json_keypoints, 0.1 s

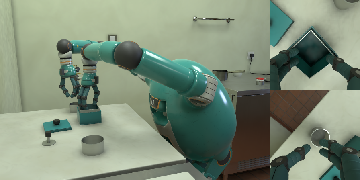R 520 -230 88, -6 7 -100, -68 73 10, 18, tips 0 -19 145, 12 17 146, -12 17 146. L 456 -66 72, 2 0 -100, -74 -67 -2, 60, tips 0 33 145, 12 -44 147, -12 -44 147. Base. Camera 661 956 375, -37 -90 -22, -93 38 1
{"right": {"points": [527.3, -238.4, 207.8, 532.6, -243.8, 86.5, 506.5, -215.7, 90.2], "thumb": [0.0, -18.7, 145.5], "index": [11.5, 16.9, 146.3], "middle": [-11.5, 16.9, 146.3]}, "left": {"points": [453.4, -66.3, 192.0, 426.6, -93.2, 71.3, 485.8, -39.5, 72.7], "thumb": [0.0, 33.3, 144.5], "index": [11.5, -43.7, 146.6], "middle": [-11.5, -43.9, 146.7]}, "base": [0.0, 0.0, 0.000]}

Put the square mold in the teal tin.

{"right": {"points": [527.3, -238.3, 207.9, 532.5, -243.7, 86.6, 506.6, -215.8, 90.3], "thumb": [0.0, -18.2, 144.9], "index": [11.5, 17.3, 146.4], "middle": [-11.5, 17.3, 146.4]}, "left": {"points": [453.4, -66.3, 178.0, 402.1, -115.4, 56.8, 510.3, -17.3, 59.2], "thumb": [0.0, 84.3, 135.9], "index": [11.5, -89.4, 134.4], "middle": [-11.5, -89.5, 134.4]}, "base": [-0.2, 0.1, 0.000]}
